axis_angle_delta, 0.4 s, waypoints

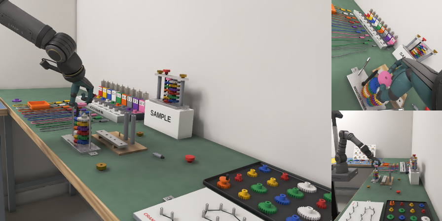R 474 -109 130, -5 13 -99, 94 34 0, 19, tips 13 17 90, 14 60 91, 5 37 57. Base. Camera 124 -975 333, 61 76 -22, 78 -62 7

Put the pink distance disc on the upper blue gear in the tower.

position: 0.0 -0.2 -0.8; rotation: -0.12 -0.37 0.92 0.1; gripper: 1.6; thumb: 0.0 0.2 -0.1; index: 0.0 -0.3 -0.1; middle: 0.0 0.0 0.0
base: 0.0 0.0 0.0
